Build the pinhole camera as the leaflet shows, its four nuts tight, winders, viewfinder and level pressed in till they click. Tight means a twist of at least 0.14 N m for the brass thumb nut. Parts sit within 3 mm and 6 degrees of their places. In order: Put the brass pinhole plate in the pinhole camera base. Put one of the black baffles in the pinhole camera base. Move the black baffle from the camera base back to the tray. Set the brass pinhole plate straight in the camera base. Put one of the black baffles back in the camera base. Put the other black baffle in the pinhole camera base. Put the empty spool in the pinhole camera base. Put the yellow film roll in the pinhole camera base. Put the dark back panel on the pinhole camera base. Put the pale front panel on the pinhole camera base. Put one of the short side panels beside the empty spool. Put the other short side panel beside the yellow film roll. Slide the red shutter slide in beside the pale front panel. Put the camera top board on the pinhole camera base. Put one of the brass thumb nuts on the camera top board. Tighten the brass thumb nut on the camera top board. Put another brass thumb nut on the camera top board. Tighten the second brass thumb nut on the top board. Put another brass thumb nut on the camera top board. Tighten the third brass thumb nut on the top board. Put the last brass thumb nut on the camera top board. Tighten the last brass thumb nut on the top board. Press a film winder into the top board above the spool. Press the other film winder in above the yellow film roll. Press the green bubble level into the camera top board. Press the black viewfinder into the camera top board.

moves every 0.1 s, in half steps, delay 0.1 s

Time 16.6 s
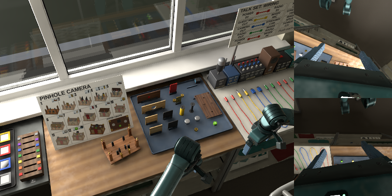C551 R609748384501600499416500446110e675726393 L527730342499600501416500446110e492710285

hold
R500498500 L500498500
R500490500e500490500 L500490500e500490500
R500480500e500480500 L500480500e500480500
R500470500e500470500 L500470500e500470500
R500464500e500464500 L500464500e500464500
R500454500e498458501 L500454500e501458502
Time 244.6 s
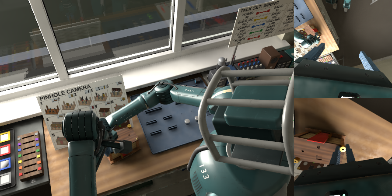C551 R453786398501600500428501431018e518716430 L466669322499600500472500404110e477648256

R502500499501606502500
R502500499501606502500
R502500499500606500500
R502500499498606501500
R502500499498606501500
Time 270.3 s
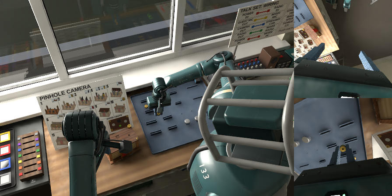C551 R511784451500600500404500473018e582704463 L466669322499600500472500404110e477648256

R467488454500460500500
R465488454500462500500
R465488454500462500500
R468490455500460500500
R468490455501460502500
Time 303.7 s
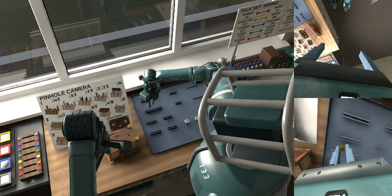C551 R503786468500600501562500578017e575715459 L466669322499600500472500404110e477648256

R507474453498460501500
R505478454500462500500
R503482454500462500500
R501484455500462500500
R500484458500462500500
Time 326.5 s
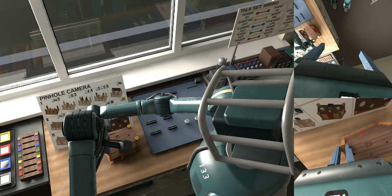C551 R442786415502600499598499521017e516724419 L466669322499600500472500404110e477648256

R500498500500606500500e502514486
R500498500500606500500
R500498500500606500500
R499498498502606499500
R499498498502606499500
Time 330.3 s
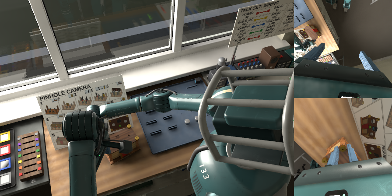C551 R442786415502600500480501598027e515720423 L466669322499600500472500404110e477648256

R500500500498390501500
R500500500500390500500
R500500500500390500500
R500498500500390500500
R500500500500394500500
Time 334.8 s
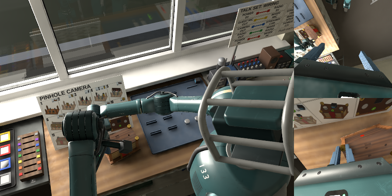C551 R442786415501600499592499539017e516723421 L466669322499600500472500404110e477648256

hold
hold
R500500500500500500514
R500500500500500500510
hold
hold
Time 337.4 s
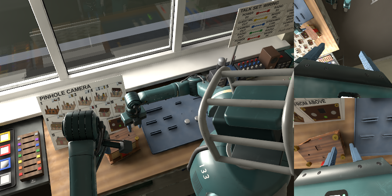C551 R485782430500600500589500546041e554727449 L466669322499600500472500404110e477649256

R600512535499494498500
R601512537
R598512536500496500500
R598514536500494500500
R600516535
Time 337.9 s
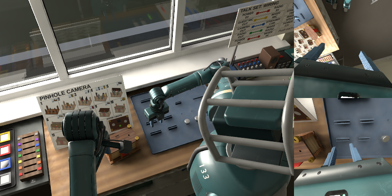C551 R512784439500600500587500550041e579715459 L466669322499600500472500404110e477649256

R600516535500496500500
R598516536500494500500
R598518534
R595522533500496500500
R590524531500496500500
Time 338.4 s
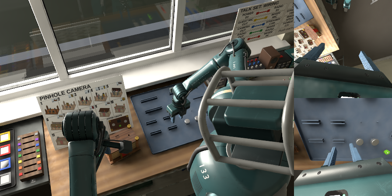C551 R538789448500600500585500553041e593688463 L466669322499600500472500404110e477649256

R568524523500496500500
R543522515
R520514506
hold
hold
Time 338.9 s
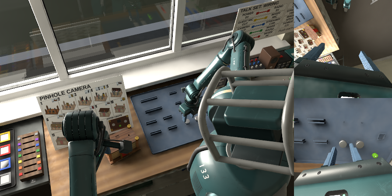C551 R551794452500600500583500555041e594678463 L466669322499600500472500404110e477649256

R500500500
R498504501
R499516503
R499530503
R499536503
R498532501
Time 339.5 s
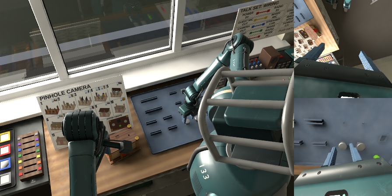C551 R551798452500600500583500555041e594682463 L466669322499600500472500404110e477649256

R500518500
hold
hold
R500500500500500500460
hold
hold
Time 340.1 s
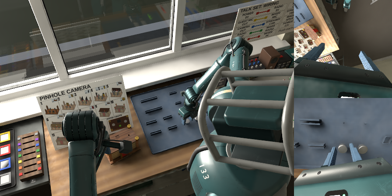C551 R551802452500600500583500555041e594686463 L466669322499600500472500404110e477649256

hold
hold
hold
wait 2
R500480500
R495462498
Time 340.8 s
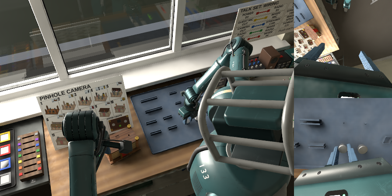C551 R551801452500600500583500555026e594686463 L466669322499600500472500404110e477649256

R473456489
R447460476
R422462466
R411464460500502500500
R408466459
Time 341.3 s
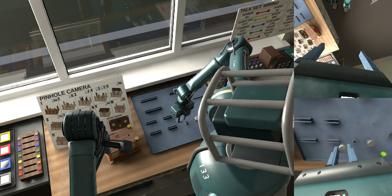C551 R539790447500600500583500555026e593685463 L466669322499600500472500404110e477648256

R405468458500502500500
R405470458
R405470458500502500500
R405472458
R404472456
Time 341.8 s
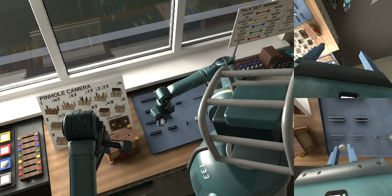C551 R513782436500600500584500554026e585710461 L466669322499600500472500404110e477648256

R404474456500502500500
R406476456
R404478456
R405478458500502500500
R403480457
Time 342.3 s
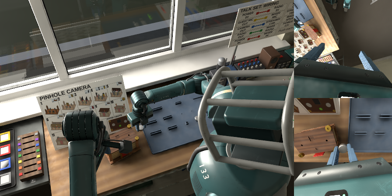C551 R488776425501600499585500553026e560726452 L466669322499600500472500404110e477648256

R404484456
R404488456
R404494456501502502500
R408508459
R421520464
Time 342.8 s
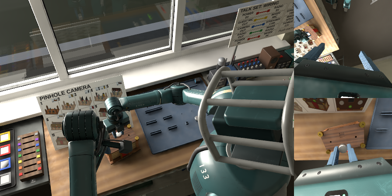C551 R462773413501600499586499551026e534727438 L466669322499600500472500404110e477648256

R450530479
R478534490501502502500
R496526500
R500512500500500500500
hold
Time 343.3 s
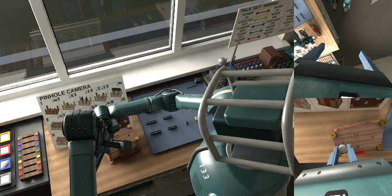C551 R453779409501600500586499550026e524727429 L466669322499600500472500404110e477648256

R500500500
hold
R500504500
R500508500
R500512500
R500512500
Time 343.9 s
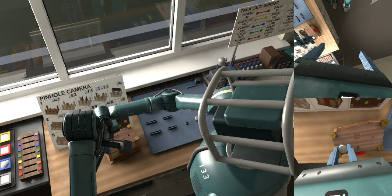C551 R453781409501600500586499551026e524727428 L466669322499600500472500404110e477649256

R500512500
R500510500
R500510500
R500510500
R501512502
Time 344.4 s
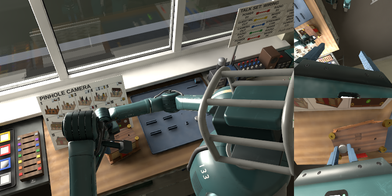C551 R453784409501600500586499551026e524728428 L466669322499600500472500404110e477649256

R500512500
R502514499
R502510499
R502514499
R499500498
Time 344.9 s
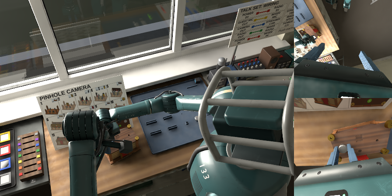C551 R452786410501600500586500550026e524728427 L466669322499600500472500404110e477648256

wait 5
R501498497
R501496497
hold
hold
R501496497500500500514
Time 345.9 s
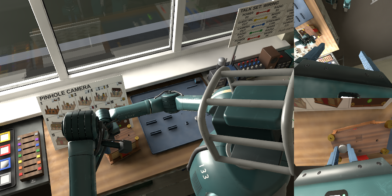C551 R452786410501600500586499551026e525728428 L466669322499600500472500404110e477649256

R501496497500500500506
hold
hold
hold
hold
hold
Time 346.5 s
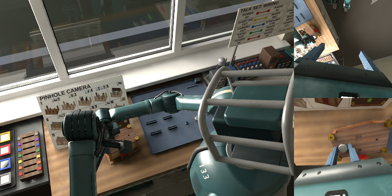C551 R453785409501600500586499551032e525728428 L466669322499600500472500404110e477648256

R501480502
R509462505500500500509
R536460516
R566474529
R589488540
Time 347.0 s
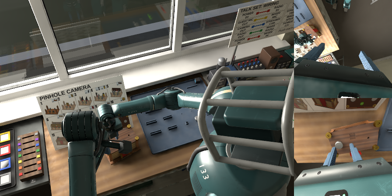C551 R458778412500600500586500551041e527727432 L466669322499600500472500404110e477649256

R600498544499498498500
R604506544
R605510546499498498500
R605512546
R605514546500498500500
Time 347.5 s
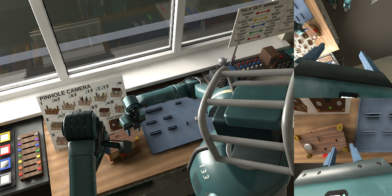C551 R484778423501600500586499552041e551728448 L466669322499600500472500404110e477649256

R605514546
R603514545
R605516546499498498500
R605518546
R603518545
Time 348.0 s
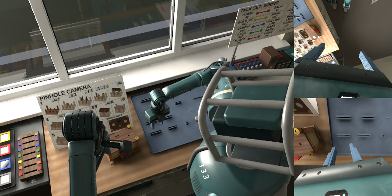C551 R513782435500600500585499553041e579715459 L466669322499600500472500404110e477649256

R603518547500498500500
R603518545
R603520545
R602520543498498501500
R600522544
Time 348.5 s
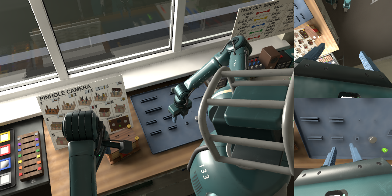C551 R543788448500600500584500555041e593680463 L466669322499600500472500404110e477649256

R598524545
R592524541
R574522531500498500500
R551518520
R525510510
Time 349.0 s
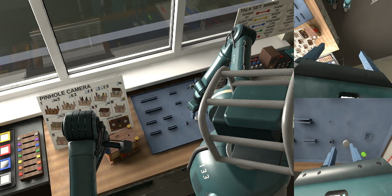C551 R563793456499600500583501555041e593669462 L466669322499600500472500404110e477649256

hold
hold
R500500500
R500504500
R498518501
R498532501
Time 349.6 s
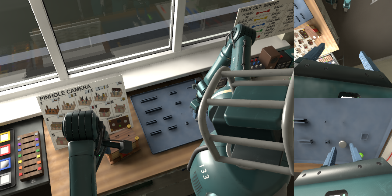C551 R565794457500600500583500556041e593669462 L466669322499600500472500404110e477648256

R497536499
R500532500
R500518500
hold
R500502500
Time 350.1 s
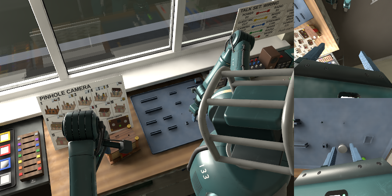C551 R565802457500600500583500555041e594678463 L466669322499600500472500404110e477649256

R500500500500500500460
hold
hold
hold
hold
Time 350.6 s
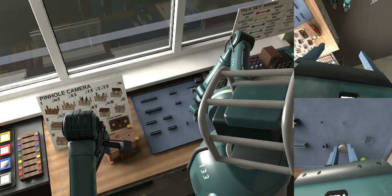C551 R565802457500600500583500555027e594678463 L466669322499600500472500404110e477649256

hold
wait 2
R500478500
R495458498
R470452488
R441458477500502500500
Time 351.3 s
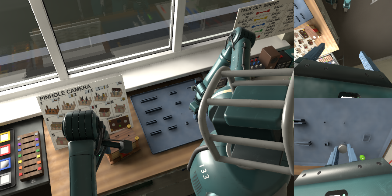C551 R564796457500600500583500555026e593673462 L466669322499600500472500404110e477648256

R416464467
R402468460500502500500
R396472458
R395476461500502500500
R395478459
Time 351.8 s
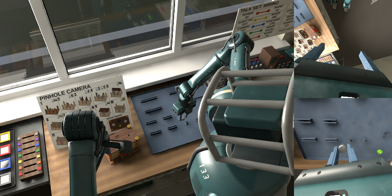C551 R537787447500600500584500554026e593685463 L466669322499600500472500404110e477648256

R395478459502504499500
R395480459
R395482459
R394482457501502502500
R395482459
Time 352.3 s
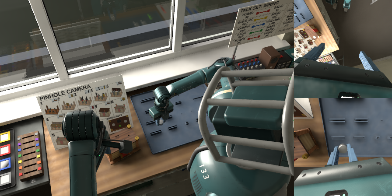C551 R512782437500600501585499552026e584711460 L466669322499600500472500404110e477648256

R394484457502502499500
R394486457502502499500
R396488458
R403492462501502502500
R428502470
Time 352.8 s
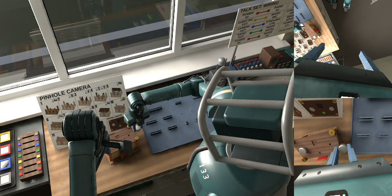C551 R484778426501600501586499551026e557728450 L466669322499600500472500404110e477648256

R457512483
R481510493
R495504498
hold
hold
R500504500
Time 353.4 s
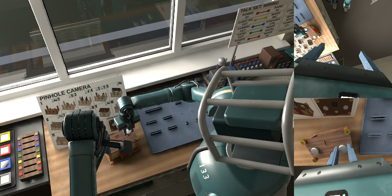C551 R475780423500600501587499550026e546730444 L466669322499600500472500404110e477648256

R500506500497500499500
R500510500
R500510500
R501512502
R501510502
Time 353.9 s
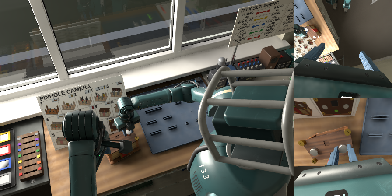C551 R475782423500600500586500550026e546730444 L466669322499600500472500404110e477649256

R500510500
R499510498
R500510500
R500510500
R500510500
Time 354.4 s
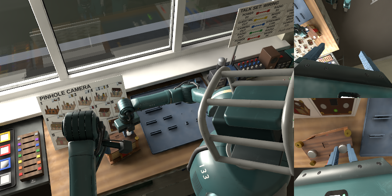C551 R475785423500600500586500550026e547731443 L466669322499600500472500404110e477649256

R500510500
R500512500
R502514499
R500500500
hold
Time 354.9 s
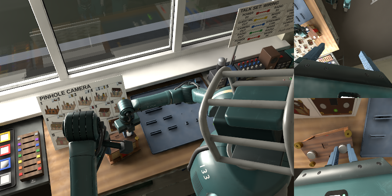C551 R475786423500600500587500550026e547732443 L466669321499600500472500404110e477648256

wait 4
R502498499
hold
hold
hold
R502498499500500500514
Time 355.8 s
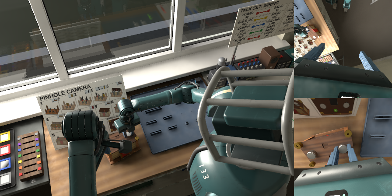C551 R475786423500600500587500550026e547732443 L466669322499600500472500404110e477649256

R502498499500500500506
hold
hold
hold
hold
R503480501
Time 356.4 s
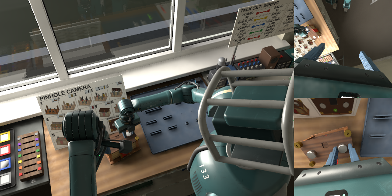C551 R475785423500600500587500550032e547731443 L466669322499600500472500404110e477648256

R510464507
R536470521
R566486533
R588500541
R596506544499498498500
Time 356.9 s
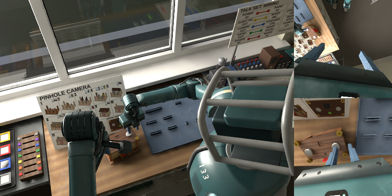C551 R483780427500600500587500550032e554729448 L466669322499600500472500404110e477649256

R600510544
R599512542
R601514541500498500500
R602514538
R605514535
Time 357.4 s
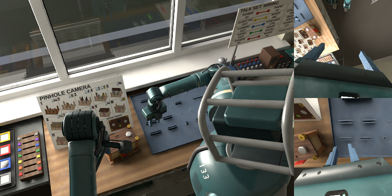C551 R512782439500600501586500552032e585711460 L466669322499600500472500404110e477649256

R604514533498498501500
R605516530
R605516526499498498500
R603518522
R606518519500498500500
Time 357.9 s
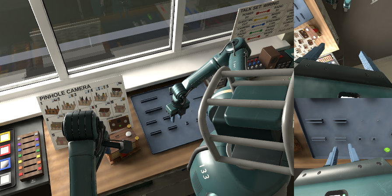C551 R537786446500600500585500553032e593684463 L466669322499600500472500404110e477649256

R607518516
R608518514
R607520512500498500500
R606522510
R605524506497498499500
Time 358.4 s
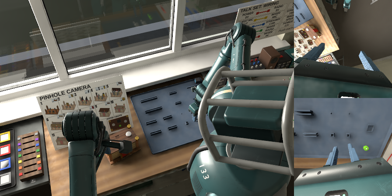C551 R566791450500600501584500554032e592667462 L466669322499600500472500404110e477649256

R597522505
R576520502500498500500
R551518500
R526512499
hold
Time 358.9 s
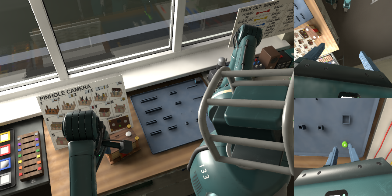C551 R588796451499600500583501555032e598668460 L466669322499600500472500404110e477649256

hold
R501500502
R501502502
R499514503e507514501
R496526502e508528503
R496532502e506534504
